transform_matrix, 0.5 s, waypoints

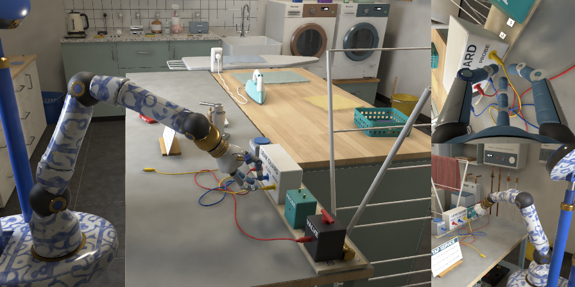R 653 -64 83, 69 3 -73, -73 -3 -69, 20, tips 0 -18 147, 16 10 147, -16 9 147. Base. Camera 390 -1007 634, 14 90 -41, 99 -15 2
matrix: 0.045 -0.726 0.687 0.653 -0.999 -0.029 0.034 -0.064 -0.005 -0.688 -0.726 0.083; gripper: 0.020; thumb: 0.000 -0.018 0.147; index: 0.016 0.010 0.147; middle: -0.016 0.009 0.147
base: 0.000 0.000 0.000

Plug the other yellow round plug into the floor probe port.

matrix: -0.460 -0.729 0.507 0.601 -0.888 0.382 -0.255 -0.026 -0.008 -0.567 -0.824 0.103
